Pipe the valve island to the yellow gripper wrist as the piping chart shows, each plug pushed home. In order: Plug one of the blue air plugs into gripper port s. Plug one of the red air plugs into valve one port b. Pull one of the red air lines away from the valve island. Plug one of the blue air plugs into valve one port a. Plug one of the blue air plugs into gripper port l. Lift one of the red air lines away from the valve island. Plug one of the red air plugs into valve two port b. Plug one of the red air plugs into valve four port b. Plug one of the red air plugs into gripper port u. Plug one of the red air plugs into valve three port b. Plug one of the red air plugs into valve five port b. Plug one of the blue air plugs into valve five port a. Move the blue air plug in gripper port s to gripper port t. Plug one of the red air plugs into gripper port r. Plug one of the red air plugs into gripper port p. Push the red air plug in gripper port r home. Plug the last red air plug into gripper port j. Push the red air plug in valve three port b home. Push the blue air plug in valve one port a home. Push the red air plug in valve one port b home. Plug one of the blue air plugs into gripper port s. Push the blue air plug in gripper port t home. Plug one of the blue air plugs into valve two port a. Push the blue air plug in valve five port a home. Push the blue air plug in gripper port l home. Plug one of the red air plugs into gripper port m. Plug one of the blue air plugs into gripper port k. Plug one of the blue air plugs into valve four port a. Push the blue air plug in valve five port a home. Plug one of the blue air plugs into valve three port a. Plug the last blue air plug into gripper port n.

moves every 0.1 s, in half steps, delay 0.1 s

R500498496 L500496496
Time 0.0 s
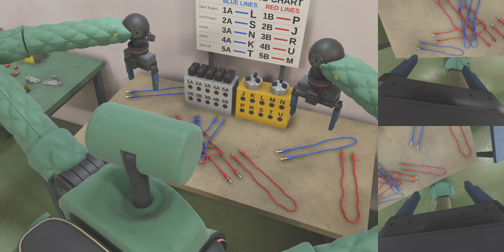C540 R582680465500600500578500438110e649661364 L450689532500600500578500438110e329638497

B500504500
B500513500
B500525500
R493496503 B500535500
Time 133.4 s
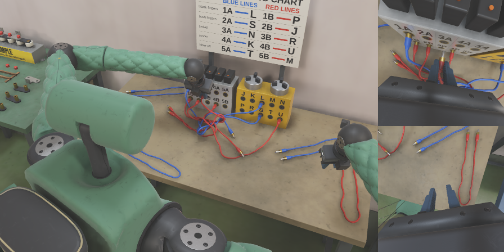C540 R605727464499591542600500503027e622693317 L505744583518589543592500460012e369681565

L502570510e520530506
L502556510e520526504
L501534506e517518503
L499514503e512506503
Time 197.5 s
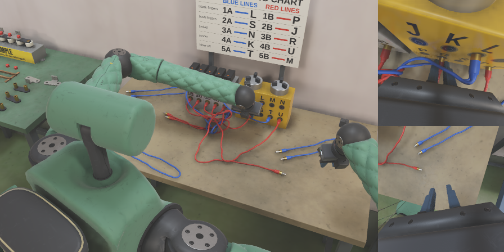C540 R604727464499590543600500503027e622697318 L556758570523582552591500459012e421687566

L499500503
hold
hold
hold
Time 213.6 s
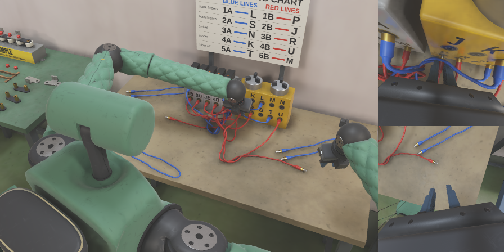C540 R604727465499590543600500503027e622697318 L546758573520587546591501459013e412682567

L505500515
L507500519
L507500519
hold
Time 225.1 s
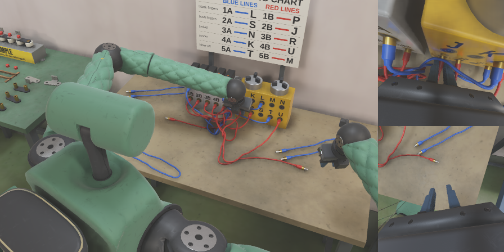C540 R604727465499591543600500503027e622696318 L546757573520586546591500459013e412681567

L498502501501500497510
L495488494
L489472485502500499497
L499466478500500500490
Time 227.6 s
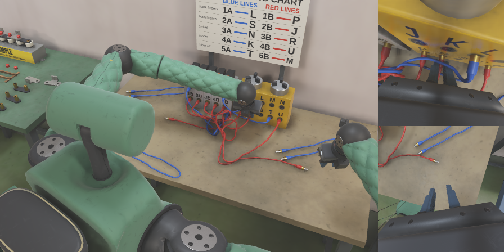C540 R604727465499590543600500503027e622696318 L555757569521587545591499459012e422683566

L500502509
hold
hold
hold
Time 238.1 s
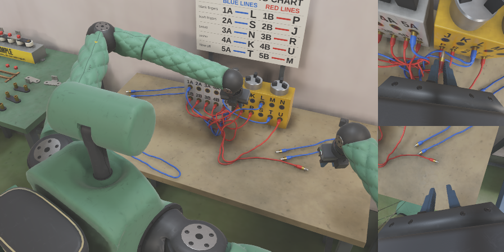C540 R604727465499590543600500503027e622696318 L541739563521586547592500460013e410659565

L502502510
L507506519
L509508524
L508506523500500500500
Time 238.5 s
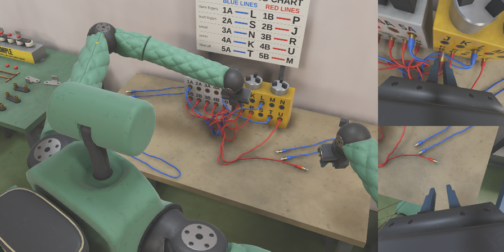C540 R604727465499591542600500503027e622696318 L543741567521586547592500460013e411660565

L505504515
hold
L498498501
hold
hold
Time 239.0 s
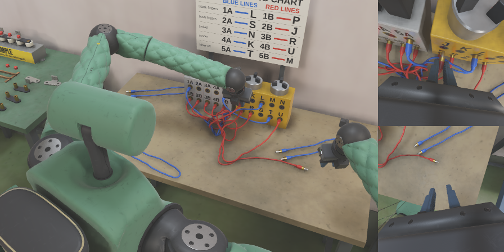C540 R604727465499590543600500503027e622696318 L544742569520586547592500460013e412661565

hold
L499496503
L501496506
L500496509
L500496509
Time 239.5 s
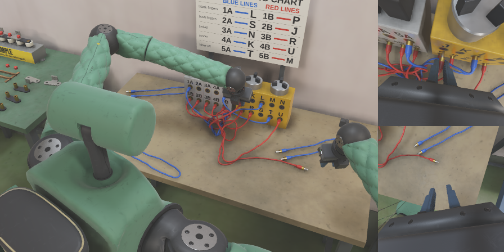C540 R604727465499591543600500503027e622696318 L544742570520586547592500460013e412661565

L502496508
L503496507
L503496507e517502499
L502496510
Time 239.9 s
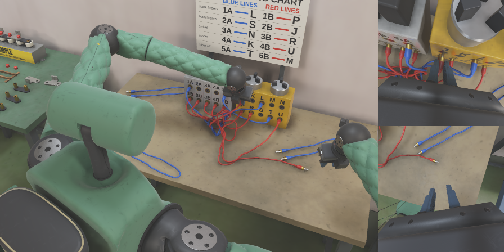C540 R604727465499591543600500503027e622696318 L545742572520586547592500460013e413661565

L502498510
L503498512499500498500
L503498512
L503498512
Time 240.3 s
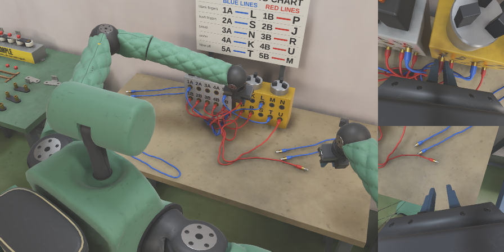C540 R604727465499590543600500503027e622696318 L546742573520587546592500460013e413661565

L504498514
L506498517
L505498515
hold
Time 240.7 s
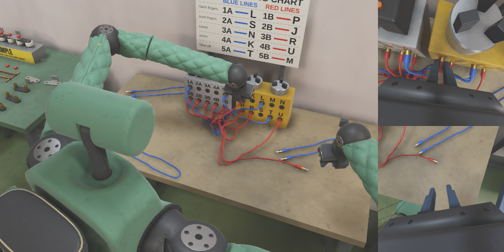C540 R604727465499590543600500503027e622696318 L546742574520587545591500460013e413662565

hold
L500498504
L497496499
L496496497
hold
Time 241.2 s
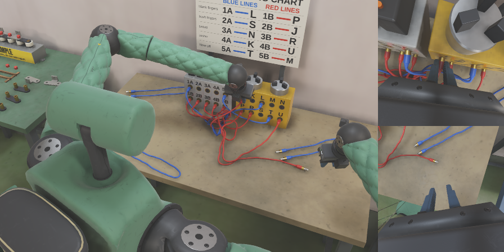C540 R604727465498591542600500503027e622696318 L546742574520586546592500460013e413662565

hold
L497498499500500500514
L497494499500500500512
L492474488e507490497
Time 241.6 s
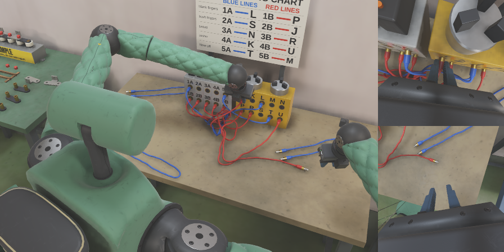C540 R604727465499590543600500503027e622696318 L546742574520586546591500459016e413662565

L485454478e500478496
L463448478
L439456487
L403478506
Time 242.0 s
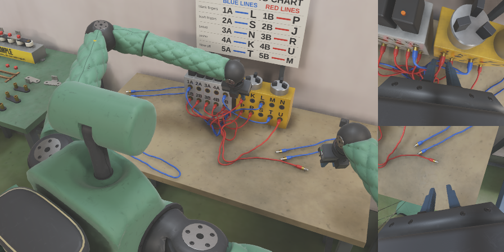C540 R604727465498590543600500503027e622696318 L539733570521586546591500460025e405656565

L380496523e393510504
L366506530e376512499
L374508528e387518494
L398518528498500501500e411526493
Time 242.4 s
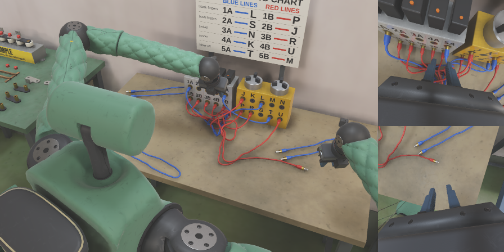C540 R604727465499591543600500503027e622696318 L514733575521586546591499459025e379658564

L430528531e443526496
L467548533e486528502
L491562537
L508568536
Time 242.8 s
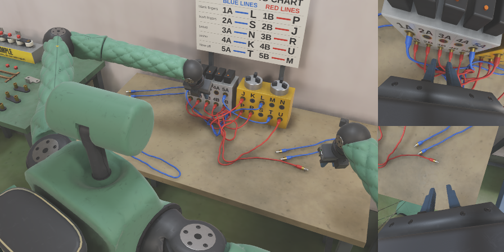C540 R604727465499590543600500503027e622696318 L505743582521587545591499459025e371664564

L512564534
L510552526e533522509
L508536521e532516507
L505526515
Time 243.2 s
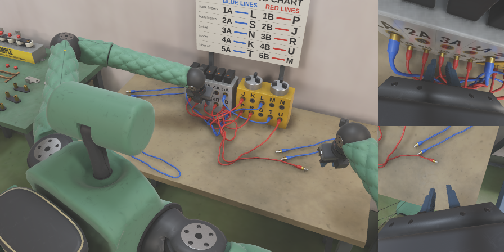C540 R604727465499591542600500503027e622696318 L508754589520587545591500459025e375668565

L504524514
L502516508
L499506503500500500476
L498498501
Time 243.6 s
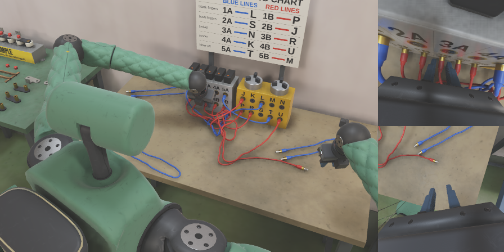C540 R604727465499591542600500503027e622696318 L509758591520587545591500460025e377671566

hold
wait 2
L499496503
L500496504
L501496506
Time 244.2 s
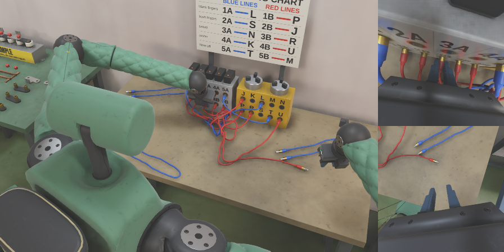C540 R604727465499590543600500503027e622696318 L509758591520587545592500460013e377671566

L502496508
L501498506
L499498503
hold
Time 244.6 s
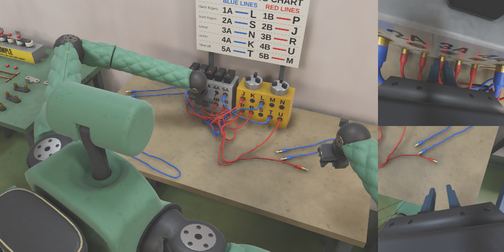C540 R604727465499590543600500503027e622696318 L509758591520587545592500460013e377671566

hold
hold
L497498499500500500500
hold
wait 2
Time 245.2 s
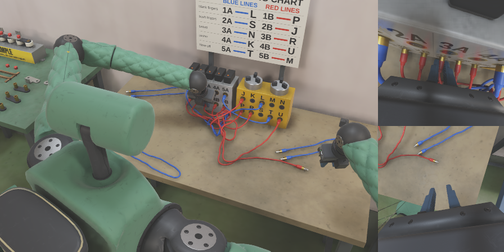C540 R604727465499591543600500503027e622696318 L509758591520587545592500460013e377671566

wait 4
L497496499500500500515
L498498501500502500512
L498498501502502499500
hold
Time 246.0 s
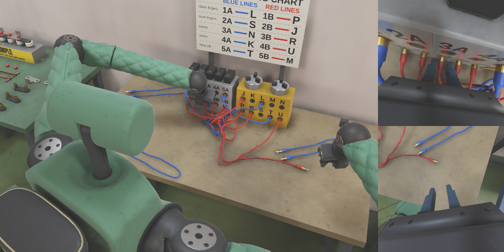C540 R604727465499591543600500503027e622696318 L509758591520587545591500459025e377671566

L496492497
L492472488
L486448476
L479422459e481472493
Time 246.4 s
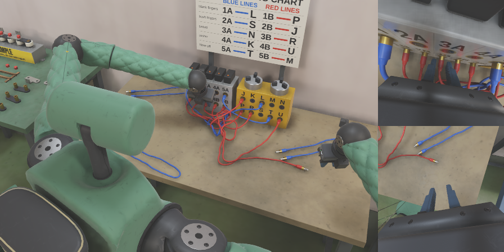C540 R604727465499591542600500503027e622696318 L508753589520587546591500459025e374669565

L474406450e478462491
L475406452e480462490
L473418466e478472491
L460446499e464490490
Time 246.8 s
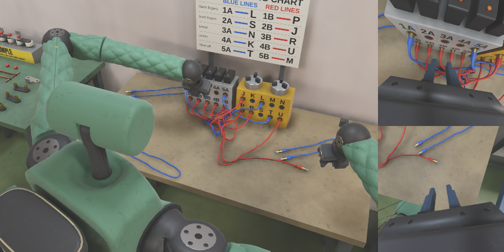C540 R604727465499590543600500503027e622696318 L503735579521586546591500459025e367662562

L446470532e453502489
L431488561e440514486
L432500572e448518487
L453518564e471520494
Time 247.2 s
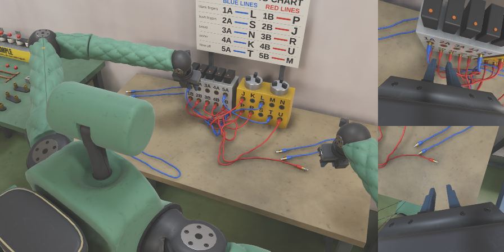C540 R604727465499591542600500503027e622696318 L490732590521587546591500459025e354663559

L479530545e499516503
L497534530
L505528520
L506526513
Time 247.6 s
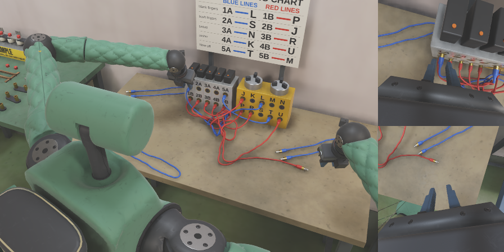C540 R604727465499591542600500503027e622696318 L489738597520587545591500459025e353666559

L502522510
L501512506
L501504502500500500476
hold
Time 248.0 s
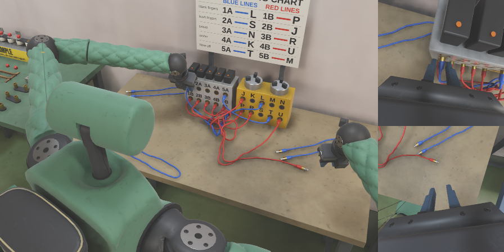C540 R604727465499591542600500503027e622696318 L489742599520587546591500459025e355668560

hold
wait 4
L500496500
L502496504
L503496505
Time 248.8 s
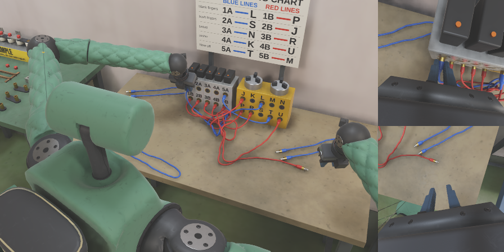C540 R604727465499591542600500503027e622696318 L489742599520587545591500460012e355668560

L503496507
L501496506
L499496503
hold
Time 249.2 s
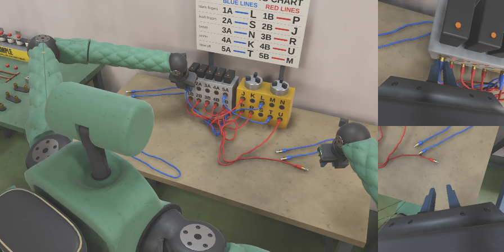C540 R604727465499591543600500503027e622696318 L489742599520587545591500460012e355668560

hold
L497496499500500500500
hold
hold
hold
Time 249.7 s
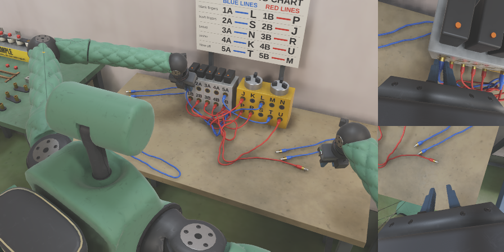C540 R604727465499591542600500503027e622696318 L489742599520587545592500460012e355668560

hold
L497498499502500499514
L498498501502500499512
hold
hold
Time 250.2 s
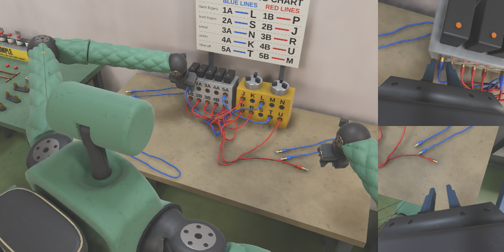C540 R604727465499591542600500503027e622696318 L489742600520587545592500460025e355668560

L497488495
L492470484501500497500
L482456480498500492500
L471458485491500480500
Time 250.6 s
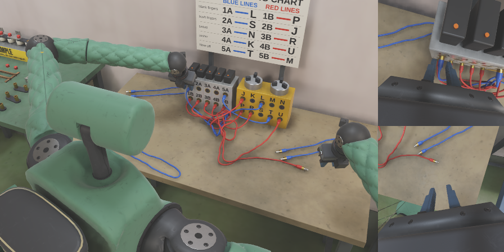C540 R604727465499591542600500503027e622696318 L488737597522586545591498460024e351667559

L461470496485500467500
L451482510479500455500e407538462
L450498515475502448500e396548454
L457514507475502443500e407552453
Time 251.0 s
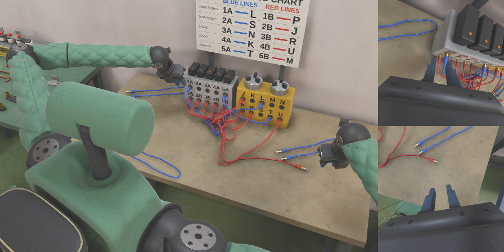C540 R604727465499590543600500503027e622696318 L480733598547582534586467462024e331675550

L467534496476500445500e425550458
L481548483479500450500e450540468
L500558480484500461500
L523556492490500474500
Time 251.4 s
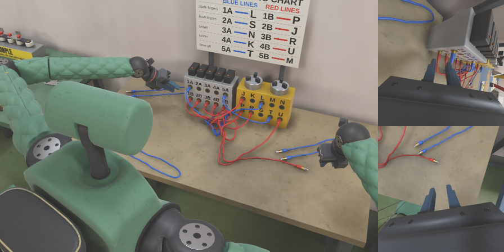C540 R603727465499591542600500503027e622696318 L475743596572565523569434469024e318683542

L540554501493500486500
L550546507
L545536507
L536524505
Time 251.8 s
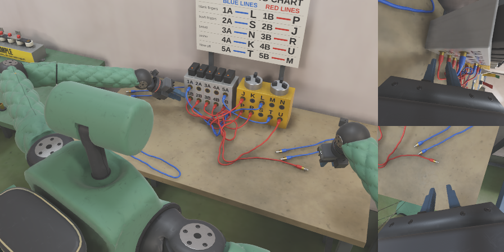C540 R604727465499591542600500503027e622696318 L484753598576561521564429472024e326685548

L526518503
L521514503
L517512503
L512508501
